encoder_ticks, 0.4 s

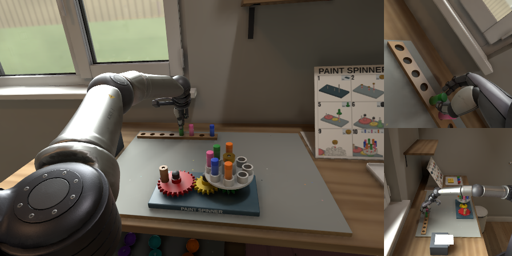R joints 105 7 -57 50 -98 45 136, 649 -427 67, 0 0 -100, 96 -29 0, 23, tips 13 22 104, 20 58 105, 6 58 105, -8 34 55. Torso joints 695. Base. Camera -146 -245 435, 87 -25 -43, -30 -95 -6
3242,2122,1396,2617,927,2564,3591,23,13,22,104,20,58,105,6,58,105,-8,34,55,695,0,0,2048

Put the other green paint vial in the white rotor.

3239,2123,1398,2616,930,2562,3589,20,13,25,104,20,54,105,6,54,105,-8,34,55,695,0,0,2048
